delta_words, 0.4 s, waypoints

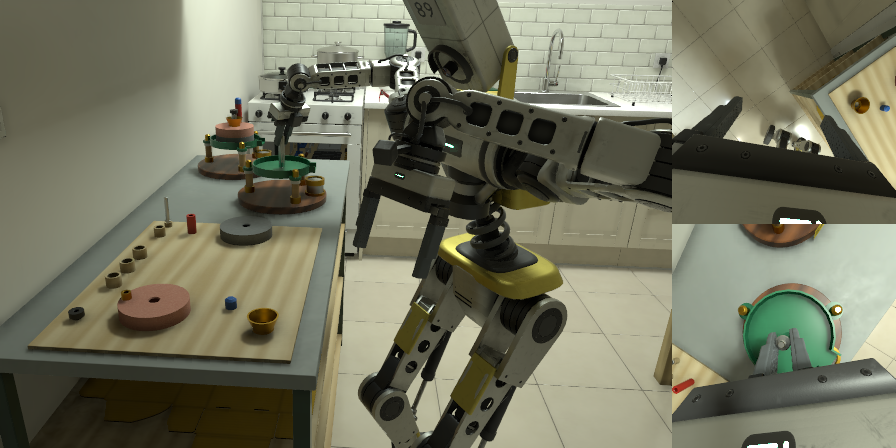R -154 388 1640, -27 90 33, 77 0 64, 17. L 80 322 706, -24 95 -19, -61 0 79, 110. Base. Camera 575, 1 37 93, 100 -2 0

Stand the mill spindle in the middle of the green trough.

R down 2 cw 7 close 17 L right 0 B500500500
